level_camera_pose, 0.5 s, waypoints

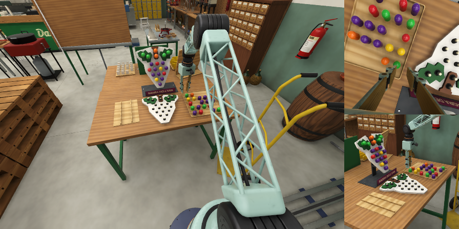R 117 683 1027, -1 100 0, -93 -1 -37, 40. Camera 1591, 0 70 71, 100 0 0
R529671507499600500407499463040

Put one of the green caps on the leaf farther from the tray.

R535675507500600500408500460040
